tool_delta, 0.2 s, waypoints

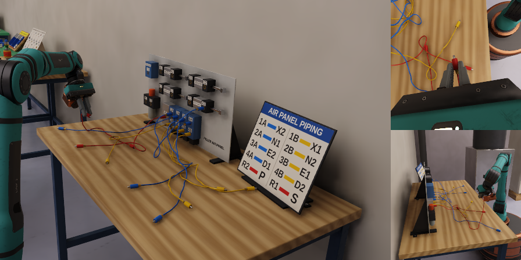R -421 470 1532, 38 84 -39, -72 0 -70, 13. Base. Camera 617, 2 32 95, 100 -5 0

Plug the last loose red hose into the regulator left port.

R475489458506500490487 B500500500
